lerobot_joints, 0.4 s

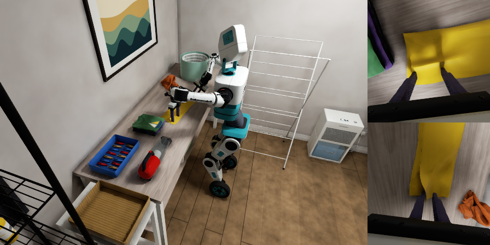R joints 90 45 -101 142 53 -92 17, 388 -166 33, 49 -7 -87, 86 -11 50, 22. L joints 116 40 -127 111 -78 65 54, 426 194 16, 0 0 -100, -13 -99 0, 73. Torso joints 335. Base. Camera -154 1512 1111, 28 -73 -62, -93 -36 0
{"right_j1.pos": 89.9, "right_j2.pos": 44.9, "right_j3.pos": -101.1, "right_j4.pos": 142.4, "right_j5.pos": 52.6, "right_j6.pos": -91.9, "right_j7.pos": 16.8, "right_grip.pos": 17, "left_j1.pos": 115.7, "left_j2.pos": 39.9, "left_j3.pos": -127.1, "left_j4.pos": 110.9, "left_j5.pos": -77.5, "left_j6.pos": 65.1, "left_j7.pos": 54.4, "left_grip.pos": 57, "t1.pos": 335.4, "forward.pos": 0.0, "left.pos": 0.0, "turn_left.pos": 0.0}

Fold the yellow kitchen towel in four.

{"right_j1.pos": 95.2, "right_j2.pos": 45.1, "right_j3.pos": -93.0, "right_j4.pos": 142.6, "right_j5.pos": 71.2, "right_j6.pos": -93.5, "right_j7.pos": 21.9, "right_grip.pos": 28, "left_j1.pos": 119.9, "left_j2.pos": 40.6, "left_j3.pos": -124.6, "left_j4.pos": 110.4, "left_j5.pos": -72.9, "left_j6.pos": 69.8, "left_j7.pos": 52.4, "left_grip.pos": 60, "t1.pos": 335.1, "forward.pos": -0.1, "left.pos": 0.0, "turn_left.pos": 0.0}
